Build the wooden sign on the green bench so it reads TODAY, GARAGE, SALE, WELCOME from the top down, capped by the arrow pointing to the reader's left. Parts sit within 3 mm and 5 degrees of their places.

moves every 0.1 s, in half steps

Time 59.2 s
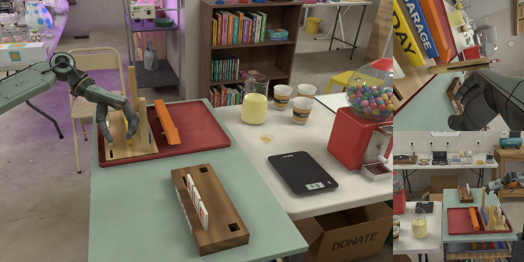C531 R439624448522579442594499534037t519528649i527584650m505584650r484585645e336588410

R435506581
R445508587500504502500
R452510592
R461512597500504502500
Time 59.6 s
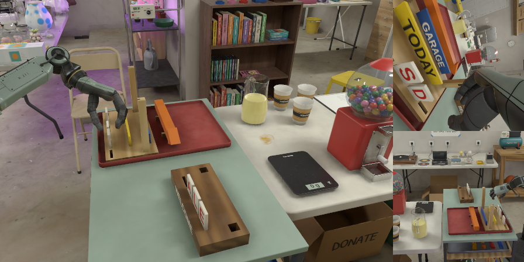C531 R428625464521579442595499532037t519528649i527584650m505584650r484585645e340588415

R465512598
R465512600500504502500
R468514593
R476518569
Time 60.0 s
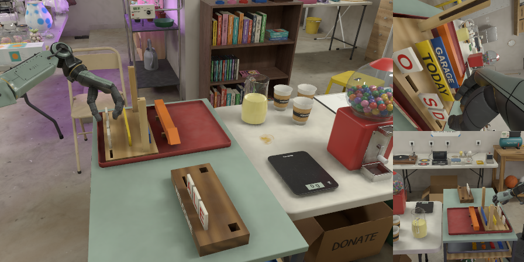C531 R420629487519578441595499530037t519528649i527584650m505584650r484585645e345586429

R485520541
R493514518
hold
hold
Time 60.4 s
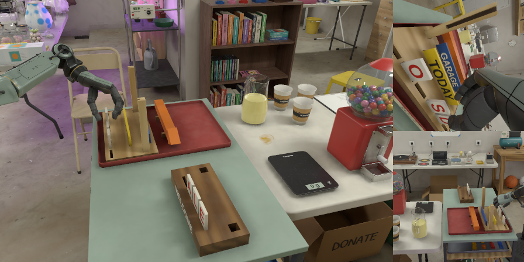C531 R418631491519579441595500530037t519528649i527584650m505584650r484585645e346585433

R500500500
hold
hold
R500522500t500503500i501498500m500498500r500499500
